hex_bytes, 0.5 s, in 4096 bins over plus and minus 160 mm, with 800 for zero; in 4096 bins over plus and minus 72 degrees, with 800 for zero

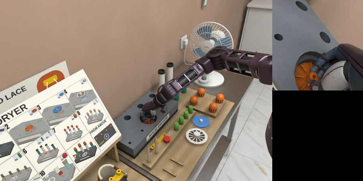R 6 728 783, -1 100 -1, -95 -1 31, 10, tips 13 29 104, 20 53 105, 5 50 104, -9 36 47, -18 35 43. Base. Camera 794, -4 57 82, 100 8 0

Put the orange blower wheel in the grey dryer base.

801800827800800800D917E975582E80E87C81D801854818800800800800800800800800800
